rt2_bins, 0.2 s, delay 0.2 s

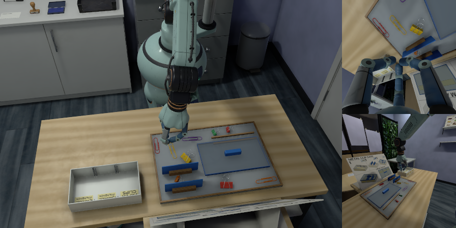R 446 -342 141, -5 -17 -98, 100 -3 -4, 7, tips 0 -16 143, 8 5 142, -8 5 142. Base. Camera 1047 -711 982, -59 37 -72, 54 84 -1

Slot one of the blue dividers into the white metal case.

0 144 129 117 125 126 98 208 128 128 128 128 128 128 128 128 128 128 128 128
